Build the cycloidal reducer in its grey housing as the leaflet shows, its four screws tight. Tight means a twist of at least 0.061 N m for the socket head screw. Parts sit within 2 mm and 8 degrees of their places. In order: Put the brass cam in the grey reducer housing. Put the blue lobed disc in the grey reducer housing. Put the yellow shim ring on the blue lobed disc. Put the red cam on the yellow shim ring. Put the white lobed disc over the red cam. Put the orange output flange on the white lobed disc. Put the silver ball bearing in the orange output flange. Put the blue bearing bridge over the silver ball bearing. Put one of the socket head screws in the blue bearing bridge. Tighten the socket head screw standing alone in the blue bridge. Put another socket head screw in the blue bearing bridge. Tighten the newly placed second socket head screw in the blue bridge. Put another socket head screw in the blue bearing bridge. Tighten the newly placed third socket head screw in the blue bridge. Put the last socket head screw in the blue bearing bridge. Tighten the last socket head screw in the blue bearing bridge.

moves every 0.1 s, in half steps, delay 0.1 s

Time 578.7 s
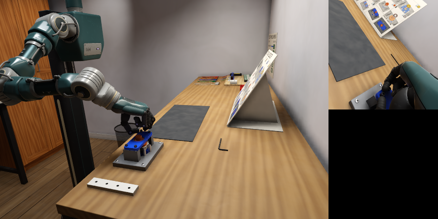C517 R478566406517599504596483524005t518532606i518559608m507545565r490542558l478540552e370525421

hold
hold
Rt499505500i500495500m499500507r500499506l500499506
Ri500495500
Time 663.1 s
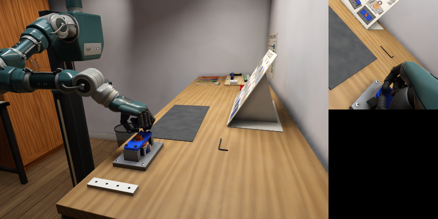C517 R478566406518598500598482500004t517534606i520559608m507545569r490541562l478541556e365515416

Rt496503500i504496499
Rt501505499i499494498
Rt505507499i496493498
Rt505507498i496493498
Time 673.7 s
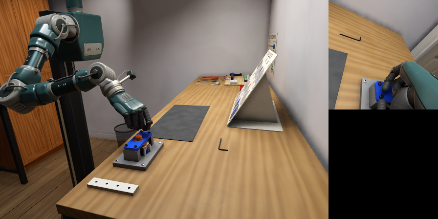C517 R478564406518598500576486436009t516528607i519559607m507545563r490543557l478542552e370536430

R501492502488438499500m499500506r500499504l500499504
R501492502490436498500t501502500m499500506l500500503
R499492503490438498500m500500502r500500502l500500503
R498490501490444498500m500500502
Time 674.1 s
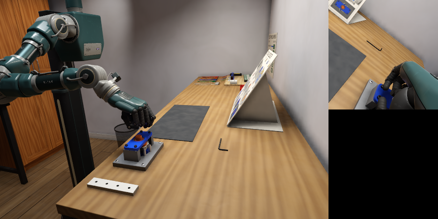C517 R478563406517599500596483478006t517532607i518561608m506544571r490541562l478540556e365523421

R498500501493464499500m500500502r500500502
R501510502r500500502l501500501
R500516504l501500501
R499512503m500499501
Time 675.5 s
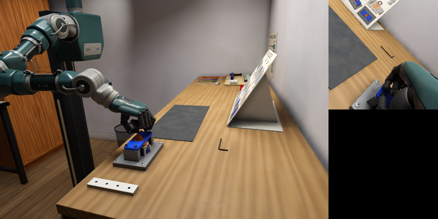C517 R478566406518598500598482500004t517534606i518561608m506543574r490540566l479539560e365518417

R501500502499500512500t500503500i500495500
R503502501499502521500
R503500501498502514500t500503501i500495500
Rt500497501i500495500
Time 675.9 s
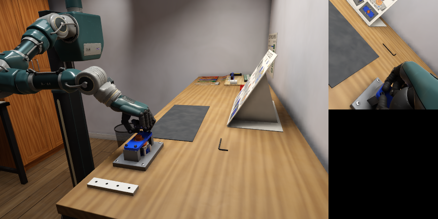C517 R478567406510599500599490499000t517536606i518558608m506543574r490540566l479539560e368518417

R499500503
Ri500495500
Rt501503498i501497498r500500499l500500499
Rt501505498i501497497m500500499
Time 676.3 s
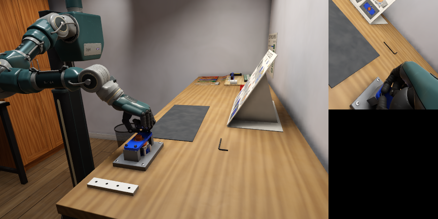C517 R478566406508600500600492499000t517534606i519554608m506543574r490540566l479539560e369518416

Ri501497498m500500498r500501498l500500498
hold
Rt500504499i500495498m500500498r500500498
Rt500505498i501494497l501500499
Rt500506498
Rt501507497i502493496m500500499
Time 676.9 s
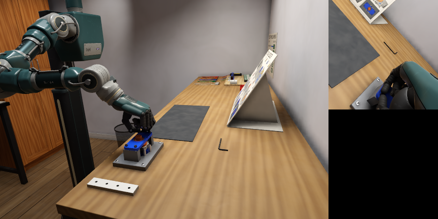C517 R478566406508600500600492499000t518536606i519554608m506543571r491540563l479539557e369518416

Ri501492495r499501499l500500499
hold
Rt501508496i501491494m500501499
hold
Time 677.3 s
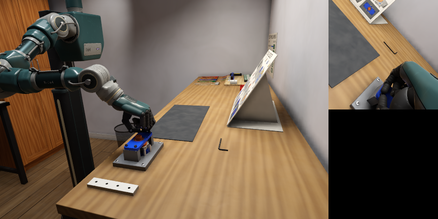C517 R478566406508600500600492499000t517536606i519554608m506543570r490541562l479540556e369518416

Rt501509496i501490494r500500499
Rt501510495m500500499l500501499
Rt501511495i499489493
hold
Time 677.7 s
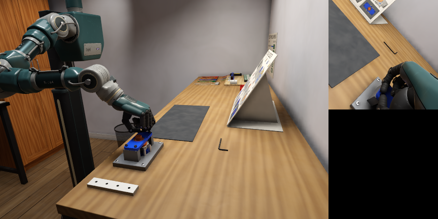C517 R478566406508600500600492499000t517536606i521554608m506544569r490541561l478540555e369518416

Rt503512494i501488492r500500499
hold
R498500501500508500500t503513493i502486491m500500499l501500499
R498500501500516500500
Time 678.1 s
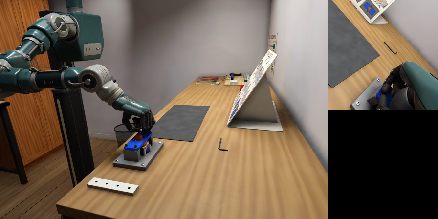C517 R478566406508600500600492499000t517536606i519554608m506544568r490541561l478540555e369518416

R498500501500520500500t503514492i503486490r500501499
R498502501500522500500
R498502501500522500500t503516491i503485489m500500499
R498502501500520500500
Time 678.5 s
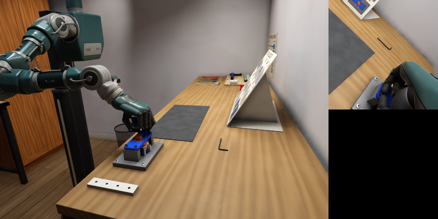C517 R478566406509600499598491484000t517536606i519553608m506544567r490542560l479540554e368519417

R498502501500520500500t504517490i504484489r500500499l500500499
R498502501499522503500
R496502502499522503500t504518489i504483488m500500499
R496504502500522500500t505519488i504483487
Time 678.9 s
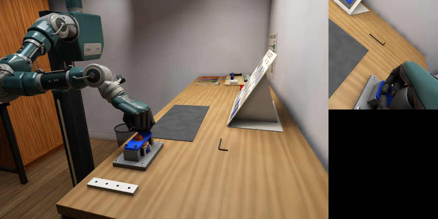C517 R478566406508600497595491470000t516536607i519553608m506544567r490542559l478541553e368522419

R496504502500522500500
R496504502501520502500t505520487i504482486r500501499
R496504502501520502500
R496504502499522503500t505521486i504481485m500500499l500501499
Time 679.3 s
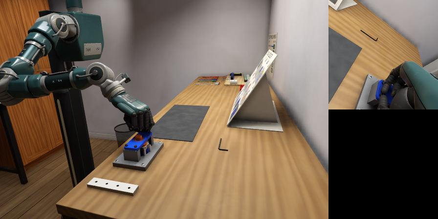C517 R478566405508600496589491456000t516536606i519553608m506544566r490542558l478540553e369525421

R497504504499522503500
R497504504500520500500t506522485i505480484
R497504504500520500500
R496504502500520500500t506523484i505479483m500501499r500500499
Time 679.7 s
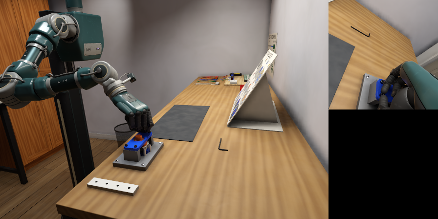C517 R478566405507600495582491443000t516536606i519553608m506544565r490542558l478541553e371529424

hold
Rt506524483
R497504504501502502500
Rt507525482i506478482l500500499
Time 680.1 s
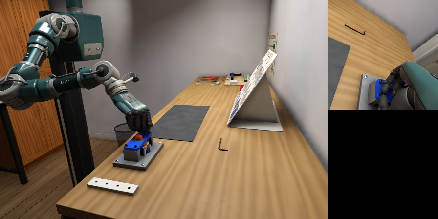C517 R478566405507600494577491437000t516536606i519554608m506545564r490542557l478541552e372531425

hold
R497504504500502500500t507526481i506477481m500500499r500501499
R497504504500510500500
R497504504500516500500
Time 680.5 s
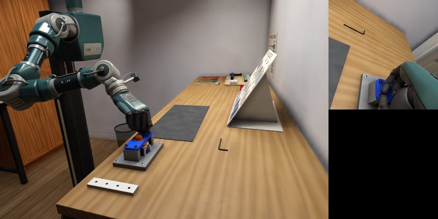C517 R477566405506600495576492436000t516536606i519553608m507545563r490543557l478541551e373531425

R497504504498520501500
R497504504498520501500
R497504504500514500500t507526480i506477480
hold
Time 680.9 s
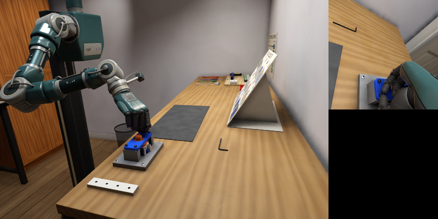C517 R477566405505600493567491426000t516536607i519553608m507545563r490543556l478541551e375534428

hold
R498504505500508500500
R498504505500518500500
R498504505500522500500
